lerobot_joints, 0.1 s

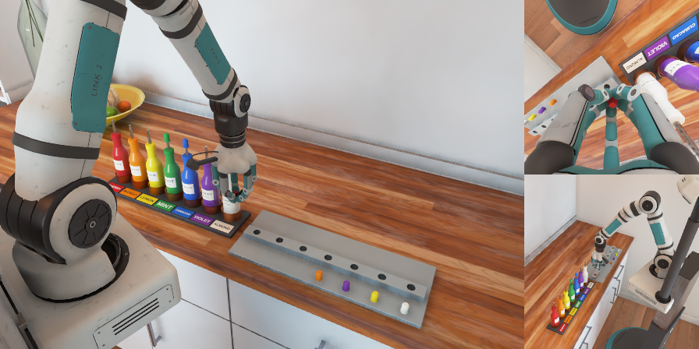R joints -17 22 125 -1 33 -1, 467 125 156, 0 -1 -100, 95 33 0, 9, tips 0 -12 146, 12 -4 146, 8 11 146, -8 10 146, -10 -3 145. Torso joints 861. Base. Camera -40 -514 774, 56 60 -57, 73 -69 -1
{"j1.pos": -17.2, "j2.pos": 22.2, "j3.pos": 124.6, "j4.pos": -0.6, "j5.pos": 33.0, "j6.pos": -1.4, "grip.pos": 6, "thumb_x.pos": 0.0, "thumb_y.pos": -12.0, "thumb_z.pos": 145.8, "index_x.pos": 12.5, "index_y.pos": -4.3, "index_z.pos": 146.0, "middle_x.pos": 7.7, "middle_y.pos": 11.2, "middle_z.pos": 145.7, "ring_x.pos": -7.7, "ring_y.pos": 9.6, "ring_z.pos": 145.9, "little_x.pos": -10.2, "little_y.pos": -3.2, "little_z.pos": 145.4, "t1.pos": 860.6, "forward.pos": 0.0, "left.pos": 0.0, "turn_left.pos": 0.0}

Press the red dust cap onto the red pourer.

{"j1.pos": -23.5, "j2.pos": 20.3, "j3.pos": 123.0, "j4.pos": 0.1, "j5.pos": 36.6, "j6.pos": 4.4, "grip.pos": 0, "thumb_x.pos": 0.0, "thumb_y.pos": 4.0, "thumb_z.pos": 134.8, "index_x.pos": -10.4, "index_y.pos": 3.7, "index_z.pos": 129.1, "middle_x.pos": -5.3, "middle_y.pos": -8.7, "middle_z.pos": 129.8, "ring_x.pos": 7.3, "ring_y.pos": -9.4, "ring_z.pos": 128.9, "little_x.pos": 10.7, "little_y.pos": 3.6, "little_z.pos": 130.5, "t1.pos": 860.6, "forward.pos": 0.0, "left.pos": -0.1, "turn_left.pos": 0.0}
